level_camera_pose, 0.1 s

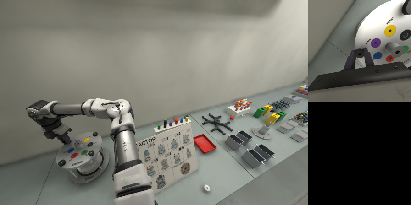R -490 498 354, 1 100 0, 98 -1 -18, 24. Base. Camera 700, 0 56 83, 100 0 0
R378625338501600500598499482024 B500500500

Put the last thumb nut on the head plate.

R378624338501600500578499438020
